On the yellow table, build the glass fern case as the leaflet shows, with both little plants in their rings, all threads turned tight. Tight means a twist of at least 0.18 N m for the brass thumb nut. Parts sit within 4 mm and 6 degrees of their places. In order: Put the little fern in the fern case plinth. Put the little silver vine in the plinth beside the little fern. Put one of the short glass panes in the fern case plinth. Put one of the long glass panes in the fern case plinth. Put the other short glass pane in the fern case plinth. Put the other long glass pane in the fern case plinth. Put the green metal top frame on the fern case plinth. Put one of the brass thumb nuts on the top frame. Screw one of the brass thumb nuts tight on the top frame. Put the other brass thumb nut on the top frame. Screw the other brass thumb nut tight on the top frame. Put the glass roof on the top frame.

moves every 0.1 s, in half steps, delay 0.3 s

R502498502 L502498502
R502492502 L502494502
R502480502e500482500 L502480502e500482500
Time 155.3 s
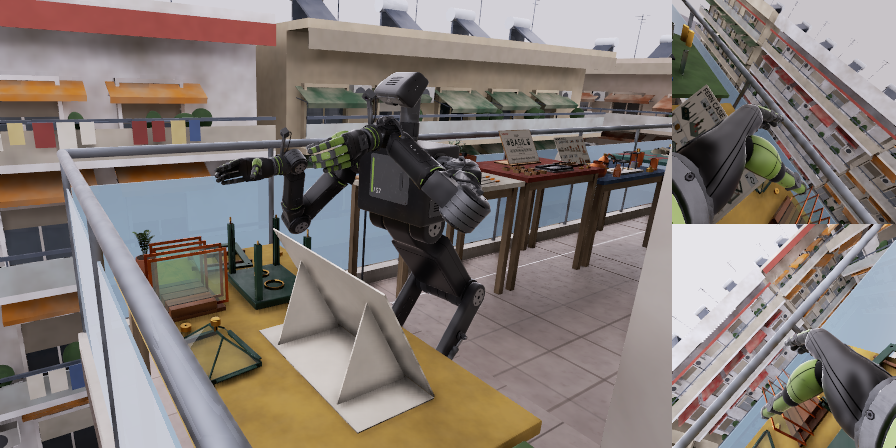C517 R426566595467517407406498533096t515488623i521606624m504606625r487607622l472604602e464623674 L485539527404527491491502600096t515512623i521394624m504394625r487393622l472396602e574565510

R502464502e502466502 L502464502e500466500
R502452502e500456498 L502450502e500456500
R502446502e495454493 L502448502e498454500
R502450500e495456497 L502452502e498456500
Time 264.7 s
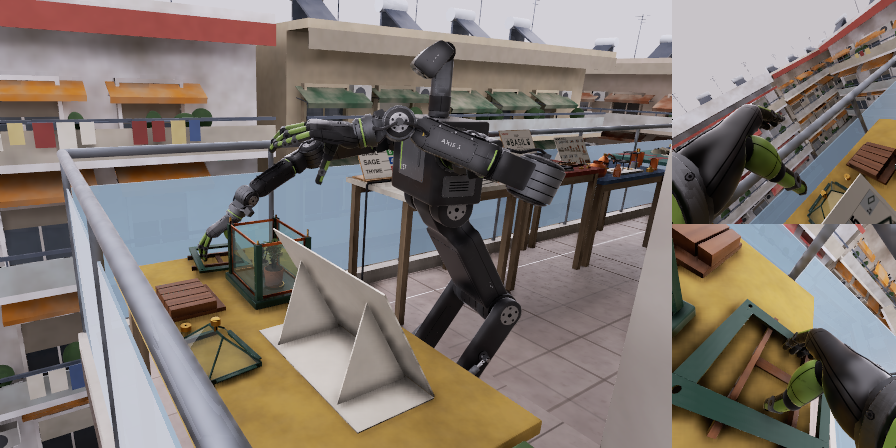C517 R403645630501600500409501458084t515497624i521596625m504596626r488597622l473597606e479563682 L480541497439579513580560510096t515512623i521394624m504394625r487393622l472396602e600542484

Rt500494498m500506499
Rt501493498m500507499
Rt501491497m499507498r500502499
Rm499508498
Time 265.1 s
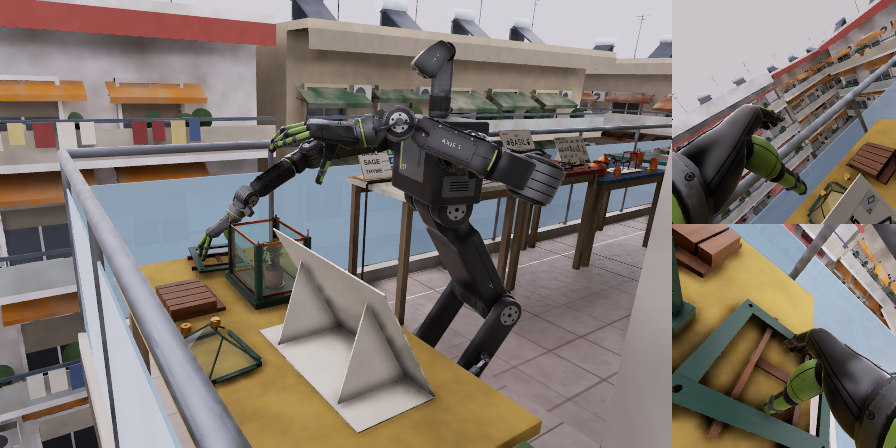C517 R403645630501600500409501458096t515493624i521605624m504602626r488606622l471604602e479563682 L480541497439579513580560510096t515512623i521394624m504394625r487393622l472396602e600542484

Rt501489496m499509498
Rr500502499
Rt501487496m500510498
Rt501486495
Rt501485495m500511498r500503499
Rt501485494
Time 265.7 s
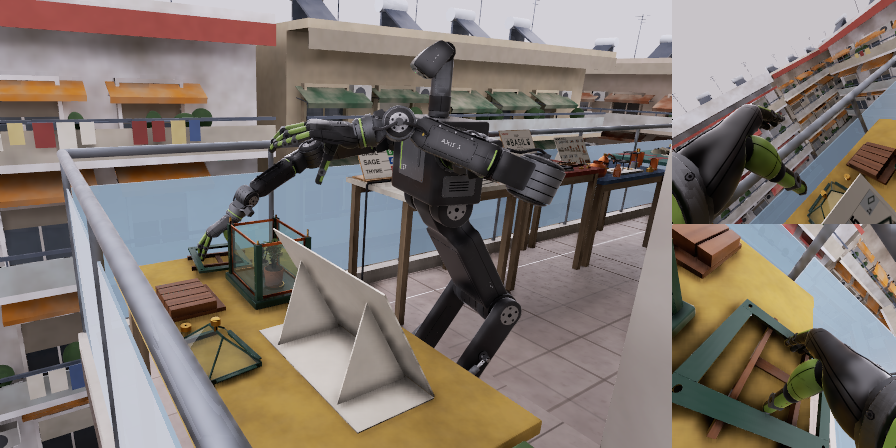C517 R403645630500600500409500458096t515493625i521606624m504603626r488606622l471604602e479563682 L480541497439579513580560510096t515512623i521394624m504394625r487393622l472396602e600542484

Rt501484494m499512497
Rt501483494
Rt502482493m499513497r499503499
Rt502481492
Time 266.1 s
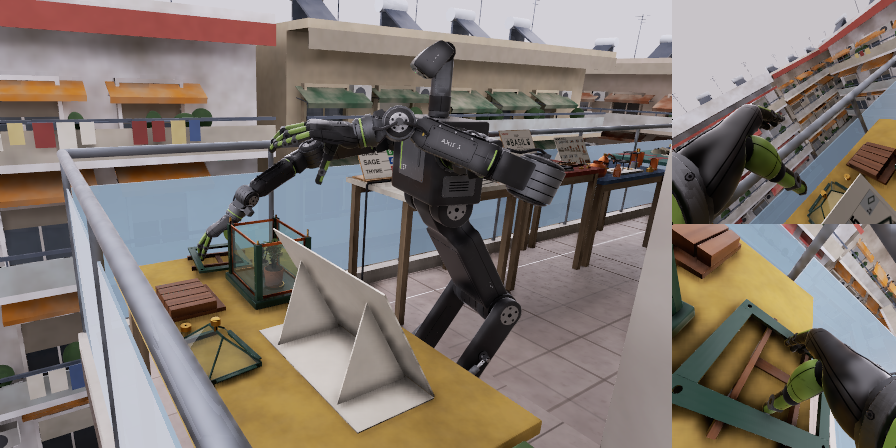C517 R403645630500600500409500458096t515493624i521606624m504603626r488606622l471604602e479563682 L480541497439579513580560510096t515512623i521394624m504394625r487393622l472396602e600542484

Rt502480492m499514496
Rt502479492
Rt502478491m500515496
hold
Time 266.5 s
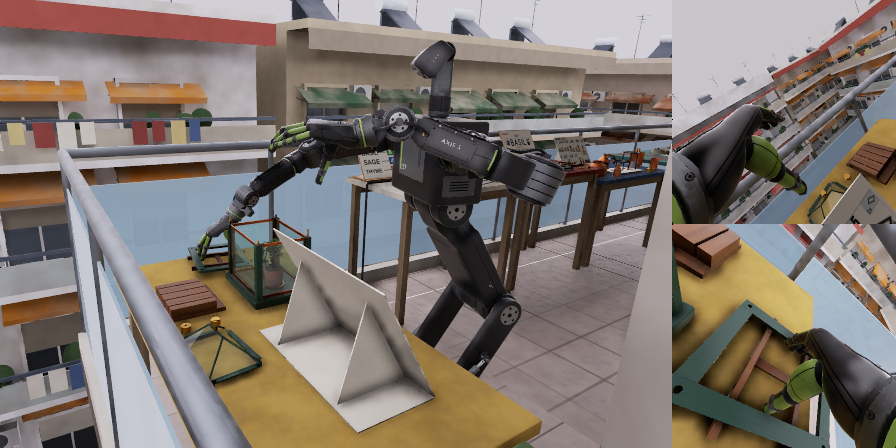C517 R403645630500600500409500458096t515493624i521606624m504603626r488606622l471604602e479563682 L480541497439579513580560510096t515512623i521394624m504394625r487393622l472396602e600542484

Rt502477490m500516496r500504499
Rt502476490m500517496
Rt503475489
Rm499518495
Rt503474489r499505499
Rt503474488m499519495
Rm499520494
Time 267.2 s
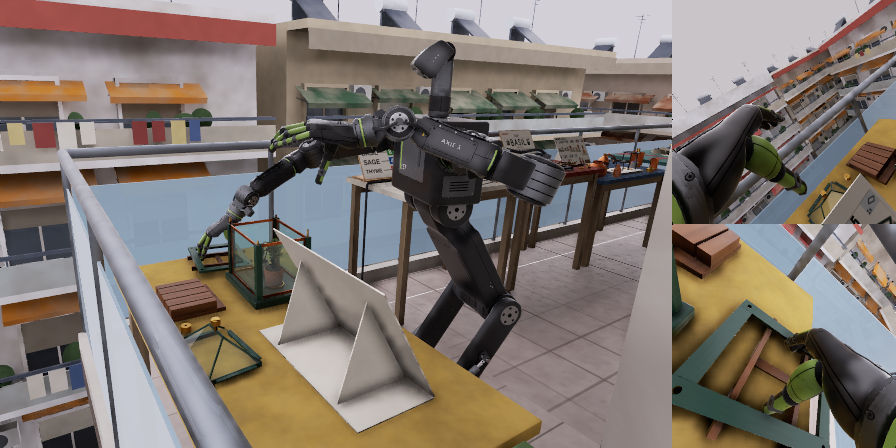C517 R402645630500600500409500458096t515492624i521606624m504603626r488606622l471604602e479563682 L480541497439579513580560510096t515512623i521394624m504394625r487393622l472396602e600542484

Rt503473488
hold
Rt503472487m499521494
Rr499506498
Rt504472487m499522493
Rt504471487
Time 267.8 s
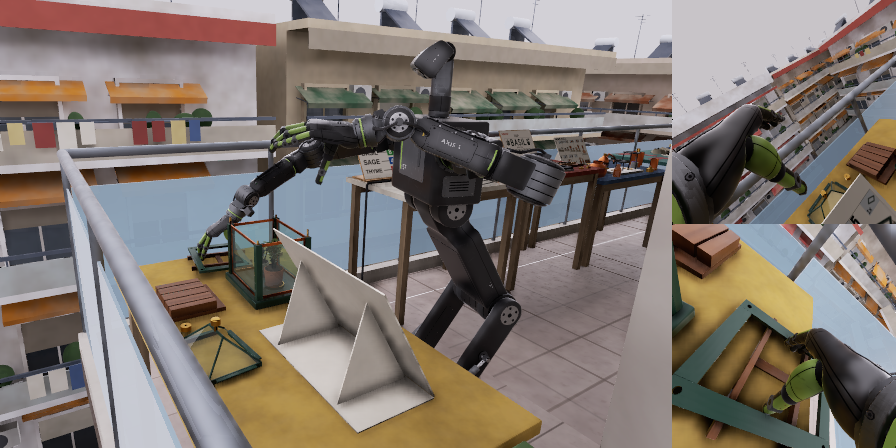C517 R403645630500600500409500458096t515492624i521606624m504604626r488606622l471604602e479563682 L480541497439579513580560510096t515512623i521394624m504394625r487393622l472396602e600542484

Rt504471486m499523493
hold
Rm499524492
Rt505471486r498506497
Rm499525492
Rt505470486r498507497
Rm499526491
Rt505470485
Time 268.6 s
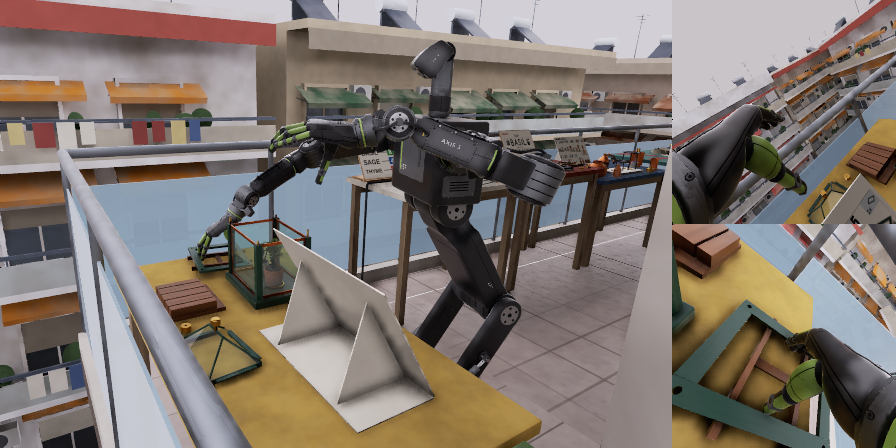C517 R403645630500600500409500458096t515492624i521606624m504604626r487606622l471604602e479563682 L480541497439579513580560510096t515512623i521394624m504394625r487393622l472396602e600542484

Rt504469485m499526491
Rr499506499
Rt504469484m498527490
Rr500506499
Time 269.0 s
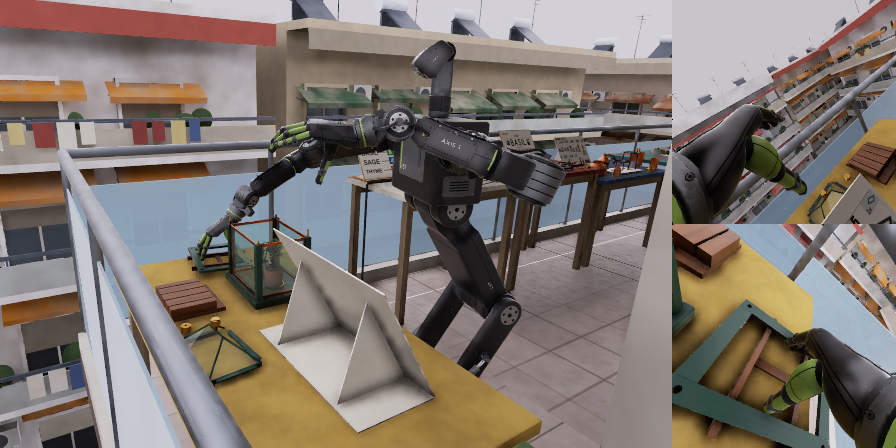C517 R403645630500600500409500458096t515493624i521606624m504604626r487607621l471604602e479563682 L480541497439579513580560510096t515512623i521394624m504394625r487393622l472396602e600542484

hold
Rm498527490r500506498
Rt505469485m498528490
hold
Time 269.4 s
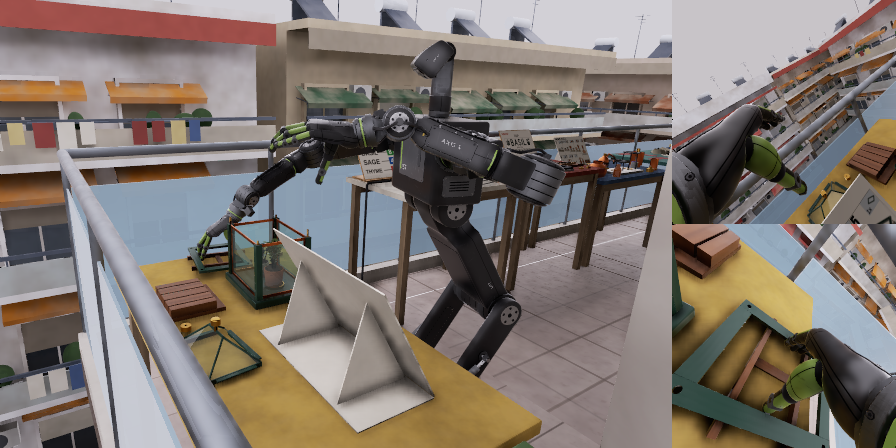C517 R402645630500600500409499458096t515493625i521606624m504605626r487607622l471604602e479563682 L480541497439579513580560510096t515512623i521394624m504394625r487393622l472396602e600542484

hold
Rt505468484
R504498501r500505498
R504480501e496484501
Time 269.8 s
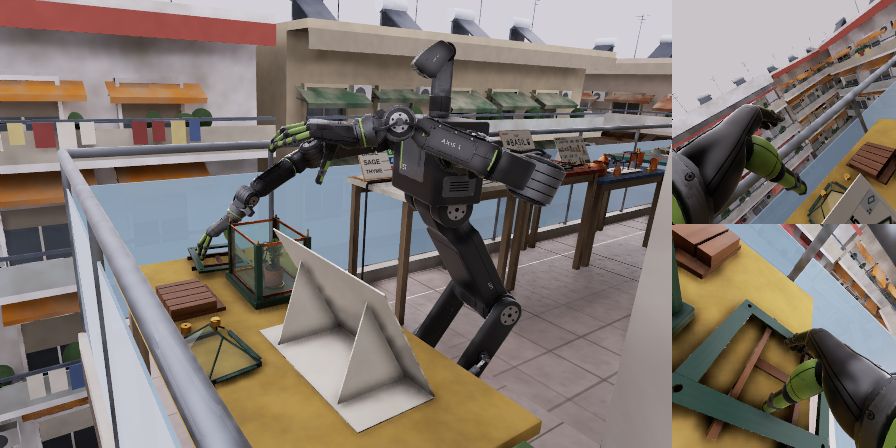C517 R403645630500600500409500458096t516494625i521606624m504606626r487608622l471604602e479563682 L480541497439579513580560510096t515512623i521394624m504394625r487393622l472396602e600542484

R502462502t504468484
R502450502t503468484m498527490
R502450502t502469484r500504498
R502466502t501469484m498528489
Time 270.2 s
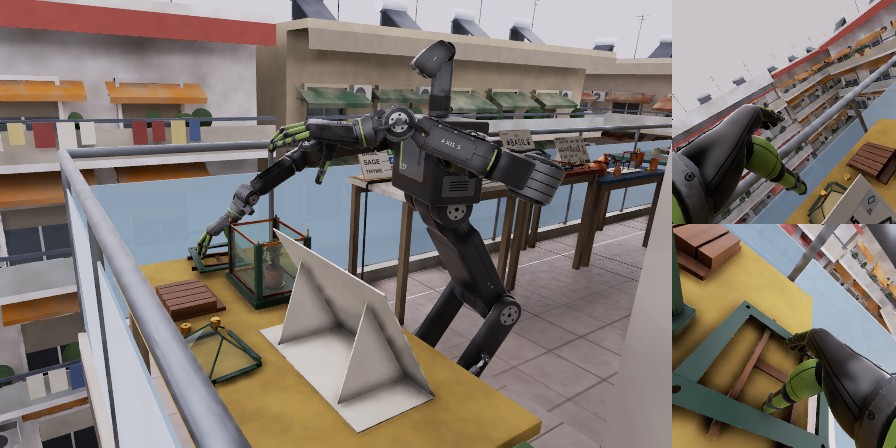C517 R403643630500600500409500458096t517492624i521606624m504606626r488608621l471604602e478561683 L479541497439579513580560510096t515512623i521394624m504394625r487393622l472396602e600542484

R502484502t501469484
Rt501470484r500504499
Rt501470484
Rm497529489r500503500
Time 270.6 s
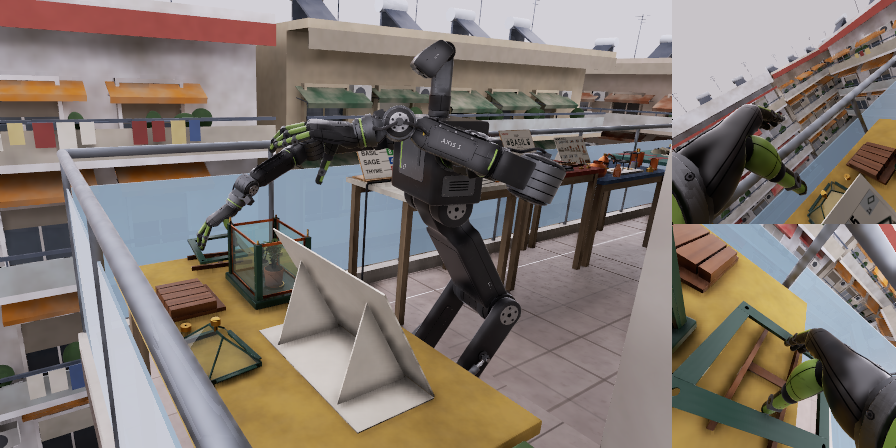C517 R403636630501600500409501458096t515492624i521605624m504605625r488608621l471604602e478556686 L480541497439579513580560510096t515512623i521394624m504394625r487393622l472396602e600542484

Rt501470485
Rt502470485
Rm497529489r499502499
hold
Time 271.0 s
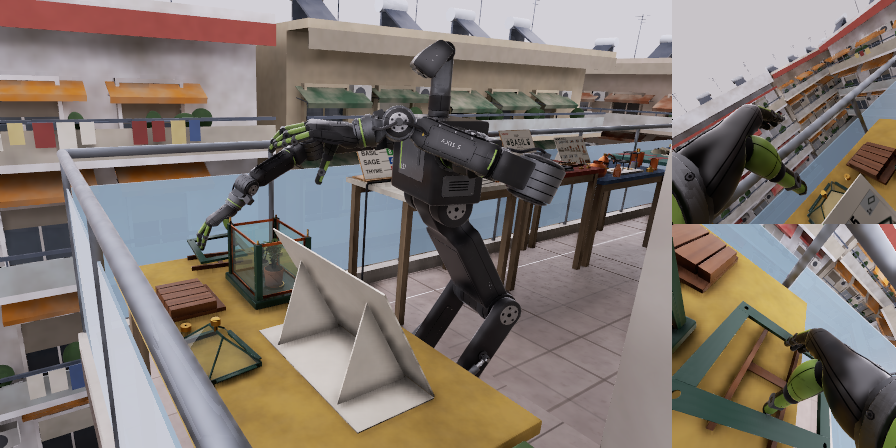C517 R403635630501600500409501458096t514492624i521605624m504605625r488608621l471604602e478556686 L479541497440579513580560510096t515512623i521394624m504394625r487393622l472396602e600542484

Rt503471486
R503490504r500502499
R503466507500496500500t504471486
R504438511500494500500m497530489r500501500
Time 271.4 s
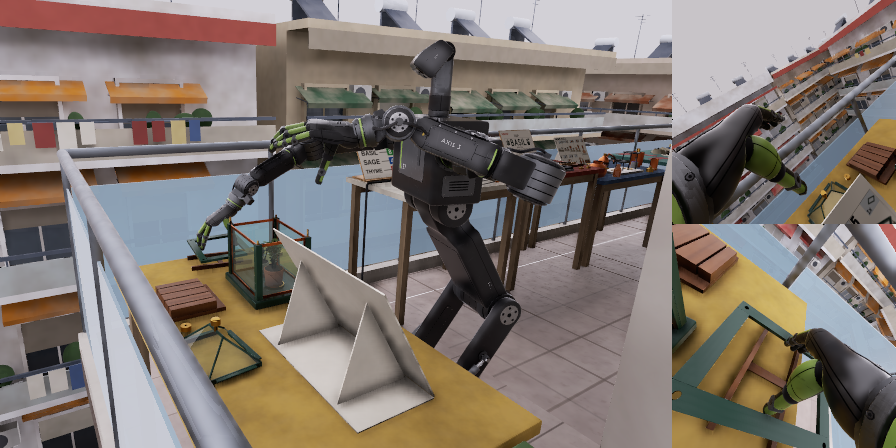C517 R403635630501600500409501458096t513492624i521605624m504605626r487608621l471604602e478556686 L480541497439579513580560510096t515512623i521394624m504394625r487393622l472396602e600542484

R507412513498492500500m498530488e502456532
R509398513498490500500e505448534
R511392506500490500500t502471485r501500500
R512392498500490500500t501470485
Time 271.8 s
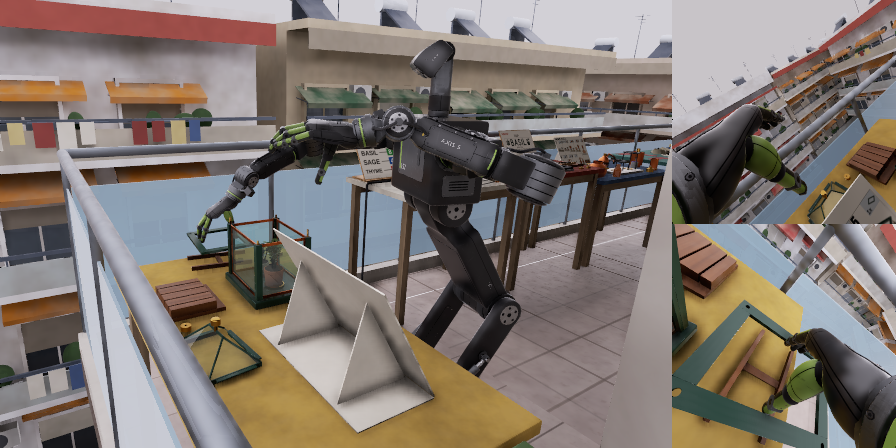C517 R403629631501600500410501456096t515492624i521605624m504606626r487608621l471604602e478553689 L479541497440579513580560510096t515512623i521394624m504394625r487393622l472396602e600542484

R513392485498488500500
R516398468498488500500t502471485
R523410451500492500500r500499500e497458482
R532424435498494502500m498531488e493456473
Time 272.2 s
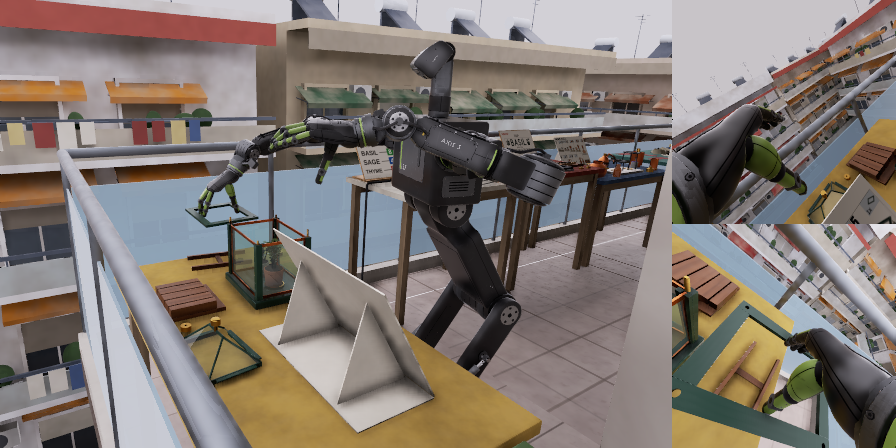C517 R405604632500600499414500449096t514492624i521605624m504606625r488608621l471604602e480543696 L480541497439579513580560510096t515512623i521394624m504394625r487393622l472396602e600542484

R540446421498496502500t503471486
R546466414
R552484412t503472486
R559496415498502500500
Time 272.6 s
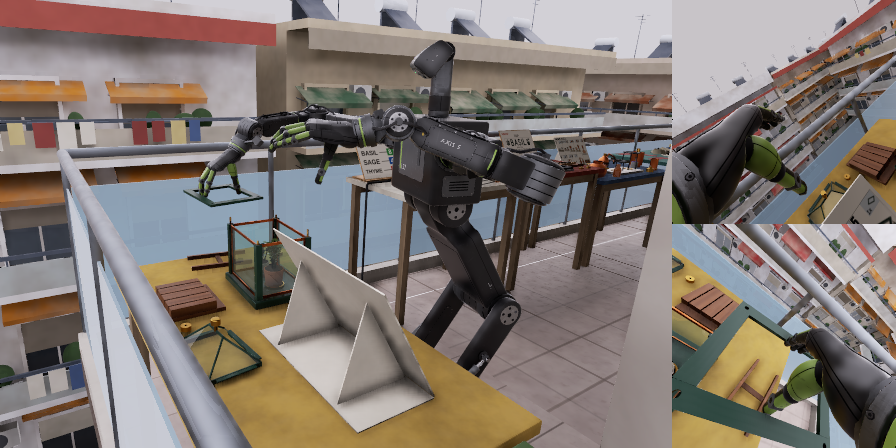C517 R410586620499600498417498444096t514492624i521605624m504605626r488607621l471604602e480534694 L480541497439579513580560510096t515512623i521394624m504394625r487393622l472396602e600542484

R566508420498504500500
R569516427498506500500m497531487e494490456
R575524434498508500500
R572524443498508502500
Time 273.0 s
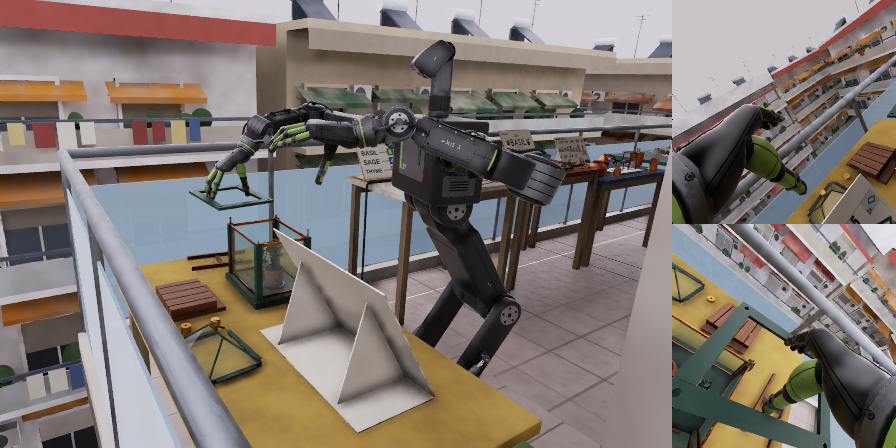C517 R420584602499600498417498444096t515492624i521606624m504606626r488607621l471604602e477531685 L480541497440579513580560510096t515512623i521394624m504394625r487393622l472396602e600542484

R563522457500506500500m498531487
R546514473500504500500t502472487
R524504487t501473487
Rm498531487
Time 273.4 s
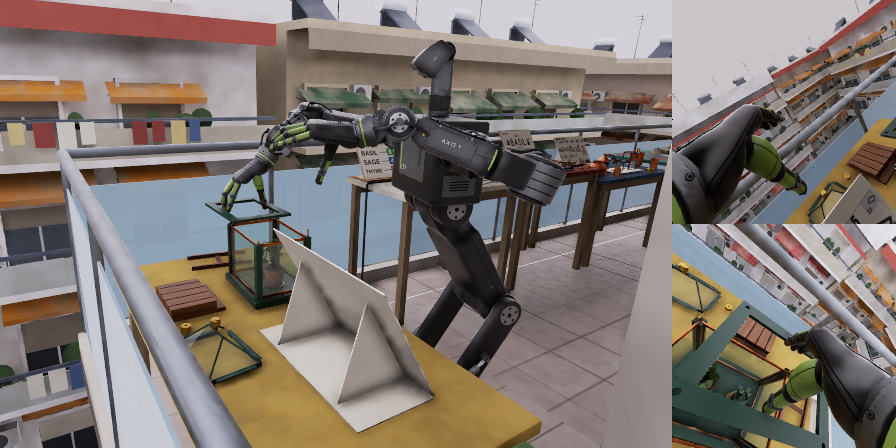C517 R437590585497600497414496449096t515492624i521606624m504606625r488607621l471604602e476530675 L480541497439579513580560510096t515512623i521394624m504394625r487393622l472396602e600542484

Rm498531487
Rt501473487
hold
Rt501474488
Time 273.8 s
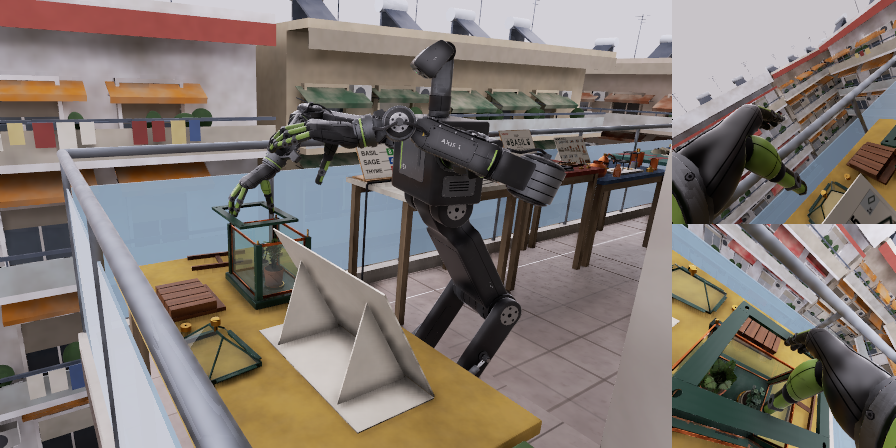C517 R441592582497600497413496450096t514493624i521606624m504606625r488607621l471604602e475530672 L480541497439579513580560510096t515512623i521394624m504394625r487393622l472396602e600542484

Rt502474488
R503496504498502500500
hold
R501496504500500500500t503474488
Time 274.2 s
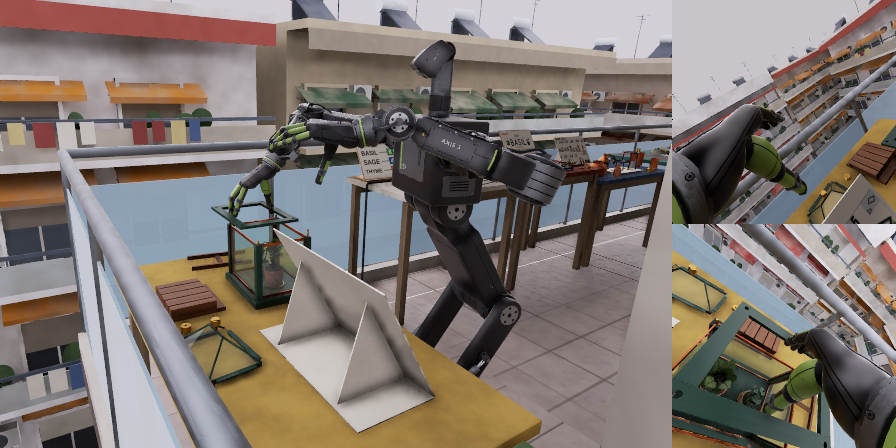C517 R441592582498600497413496450096t513493624i521606624m504606625r488607621l471604602e475530672 L480541497439579513580560510096t515512623i521394624m504394625r487393622l472396602e600542484

hold
R502496502t503475489
Rm498530488
hold
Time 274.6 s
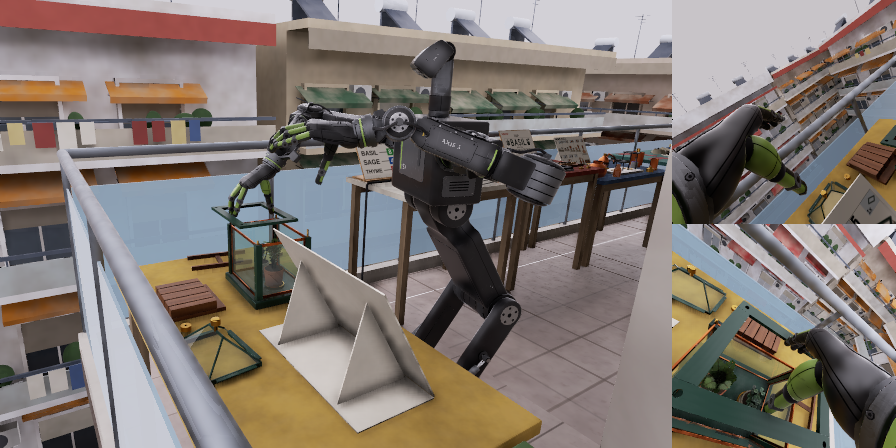C517 R441592583498600496413496451096t514493625i521606624m504607625r488607621l471604602e475531672 L480541497439579513580560510096t515512623i521394624m504394625r487393622l472396602e600542484

Rt503475489
Rm498529488
Rt504475489
Rm498528488
Rt504476490m498528489
hold
